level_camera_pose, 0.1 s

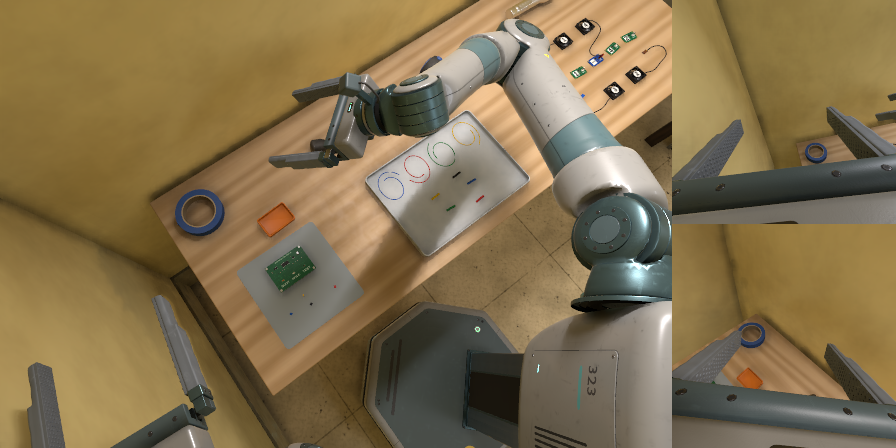R -63 679 383, -76 61 20, 26 1 96, 128. L -240 488 9, -49 32 81, 86 1 52, 128. Camera 997, 3 96 29, 100 -3 0
R484670346424561520526501596128 L440622252451532581586501552128

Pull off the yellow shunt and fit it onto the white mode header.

R479680334426564521528501596128
